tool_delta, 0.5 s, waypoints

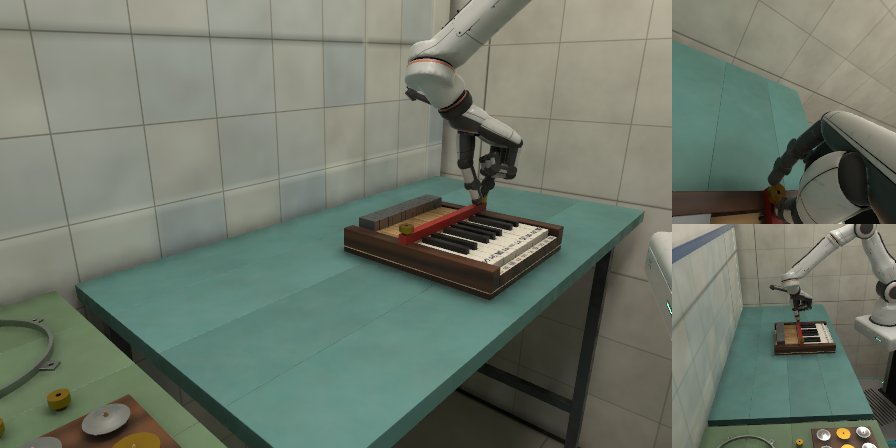R 304 257 978, 4 100 3, 96 -4 28, 1, tips 9 49 177, 34 79 178, 10 63 98, -14 59 89, -30 58 80. Base. Camera 350, 0 31 95, 100 1 0

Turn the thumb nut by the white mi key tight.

R500500500500500500499t518513495i490489495m500500499r500500500l500500500 B500500500
